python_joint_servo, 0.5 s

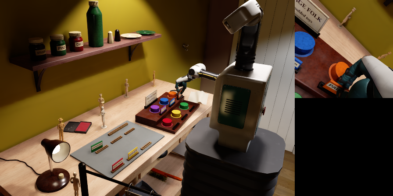R joints 8 62 80 64 -52 -11, 464 -609 979, 6 -6 -100, 100 -1 6, 0, tips 15 37 124, 23 51 125, 6 52 125, -10 43 56, -22 42 51. Torso joints 433. Base. Camera -142 934 1684, 45 -79 -42, -87 -50 2
arm.servo_j([0.133, 1.079, 1.397, 1.123, -0.908, -0.187])
arm.gripper.move(0.000)
arm.move_thumb(0.015, 0.037, 0.124)
arm.move_index(0.023, 0.051, 0.125)
arm.move_middle(0.006, 0.052, 0.125)
arm.move_ring(-0.010, 0.043, 0.056)
arm.move_little(-0.022, 0.042, 0.051)
torso.move(0.433)
base.move(0.000, 0.000, 0.000)

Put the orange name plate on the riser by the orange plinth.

arm.servo_j([0.132, 1.060, 1.390, 1.110, -0.901, -0.181])
arm.move_thumb(0.015, 0.046, 0.121)
arm.move_index(0.022, 0.046, 0.123)
arm.move_middle(0.005, 0.048, 0.122)
arm.move_ring(-0.010, 0.044, 0.055)
arm.move_little(-0.021, 0.042, 0.051)
